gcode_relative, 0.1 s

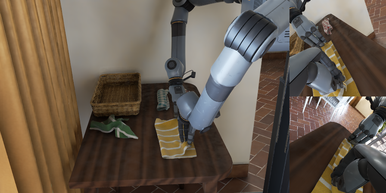R 363 -78 50, 0 0 -100, -6 100 0, 0, tips 16 35 122, 23 44 122, 6 48 125, -13 47 121. L 361 111 47, -1 1 -100, 3 100 1, 0, tips 13 -37 124, 23 -45 123, 6 -50 125, -13 -48 121. Base. Camera 538 1063 648, -1 -92 -40, -100 3 -4

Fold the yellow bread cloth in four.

T2 G91 G1 X-1.8 Y1.2 Z-4.3 A0.0 B0.0 C0.0 S0.2
